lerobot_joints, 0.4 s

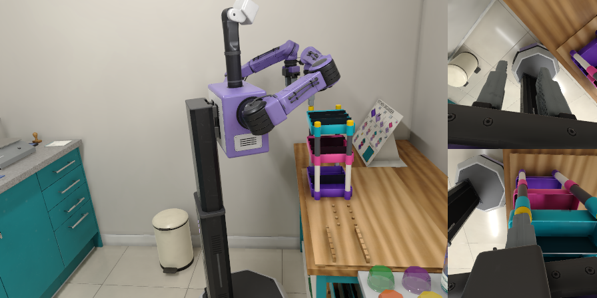R joints 115 -1 87 75 -28 -113 33, 433 111 1191, 0 1 -100, 99 -16 -1, 0. L joints 117 73 88 106 -19 -143 -75, 440 360 1217, 0 0 -100, 24 -97 0, 40. Torso joints 835. Base. Camera -257 -1337 1550, 16 93 -33, 97 -20 -9
{"right_j1.pos": 114.8, "right_j2.pos": -1.5, "right_j3.pos": 87.1, "right_j4.pos": 75.5, "right_j5.pos": -27.6, "right_j6.pos": -113.2, "right_j7.pos": 33.1, "right_grip.pos": 0, "left_j1.pos": 117.2, "left_j2.pos": 73.5, "left_j3.pos": 87.9, "left_j4.pos": 106.1, "left_j5.pos": -19.0, "left_j6.pos": -143.3, "left_j7.pos": -74.7, "left_grip.pos": 43, "t1.pos": 834.9, "forward.pos": 0.0, "left.pos": 0.0, "turn_left.pos": 0.0}

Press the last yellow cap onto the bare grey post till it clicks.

{"right_j1.pos": 114.2, "right_j2.pos": -1.4, "right_j3.pos": 86.7, "right_j4.pos": 76.0, "right_j5.pos": -28.6, "right_j6.pos": -112.3, "right_j7.pos": 32.9, "right_grip.pos": 0, "left_j1.pos": 117.2, "left_j2.pos": 73.5, "left_j3.pos": 87.9, "left_j4.pos": 106.1, "left_j5.pos": -19.0, "left_j6.pos": -143.3, "left_j7.pos": -74.7, "left_grip.pos": 43, "t1.pos": 834.9, "forward.pos": 0.0, "left.pos": 0.0, "turn_left.pos": 0.0}
